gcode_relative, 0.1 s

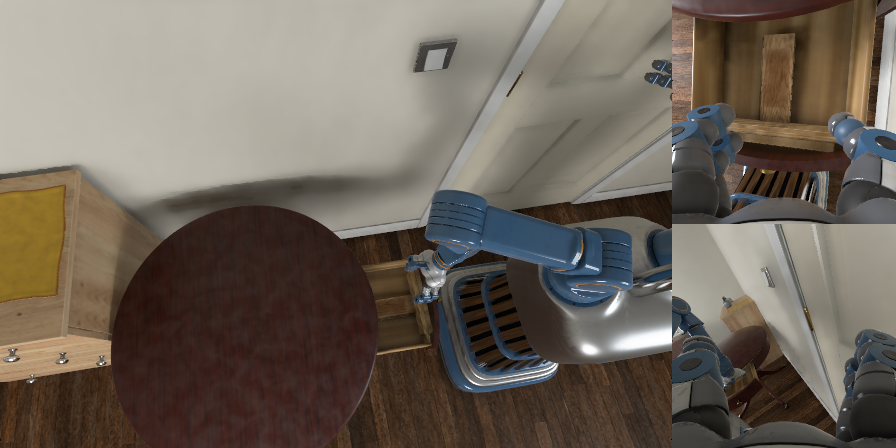R 392 -112 1185, 39 92 -7, 82 -38 -43, 115, tips 0 -72 116, 15 70 117, -15 70 117. L 114 459 768, -21 46 -86, 98 11 -18, 79, tips 0 51 116, 15 -51 118, -15 -51 118. Camera -98 736 1890, 36 -6 -93, -16 -99 0

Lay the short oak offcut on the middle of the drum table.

T2 G91 G1 X-12.0 Y13.6 Z-7.9 A-1.2 B-2.5 C-1.9 S83.9
